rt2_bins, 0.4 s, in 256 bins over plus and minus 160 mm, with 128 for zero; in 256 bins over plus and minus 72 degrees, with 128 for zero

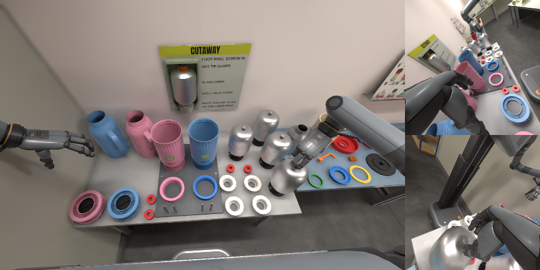R 429 -404 279, 0 0 -100, -51 86 0, 34, tips 17 22 124, 26 72 125, 6 72 124, -13 40 66. L 428 408 378, 0 0 -100, -40 92 0, 96, tips 17 13 122, 29 -106 123, 6 -107 124, -18 -107 121. Base. Camera 125 -4 868, 61 -3 -79, -5 -100 0

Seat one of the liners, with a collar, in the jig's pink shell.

0 128 127 105 128 128 128 204 128 132 127 128 125 128 128 125 128 128 128 128 128 128 128 128 128 128 1 128 128 128 128 128 128 128 128 128 128 128 128 128 128 128
